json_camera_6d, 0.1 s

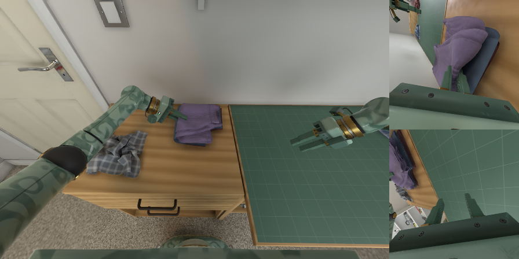R 372 55 514, -57 45 68, 81 42 40, 50. L -49 -47 628, 84 34 43, -55 51 66, 11. Base. Head 0 52. Camera 1325, 0 -62 -78
{"right": {"position": [0.372, 0.055, 0.514], "rotation": [0.108, -0.784, 0.611, 0.814, 0.423, 0.399], "gripper": 0.050}, "left": {"position": [-0.049, -0.047, 0.628], "rotation": [-0.003, 0.791, -0.611, -0.546, 0.511, 0.664], "gripper": 0.011}, "base": [0.000, 0.000, 0.000], "head": [0.002, 0.901]}

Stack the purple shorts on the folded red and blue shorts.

{"right": {"position": [0.372, 0.055, 0.514], "rotation": [0.108, -0.784, 0.611, 0.814, 0.422, 0.399], "gripper": 0.050}, "left": {"position": [-0.058, -0.044, 0.631], "rotation": [-0.003, 0.791, -0.612, -0.545, 0.512, 0.664], "gripper": 0.008}, "base": [0.000, 0.000, 0.000], "head": [0.002, 0.902]}
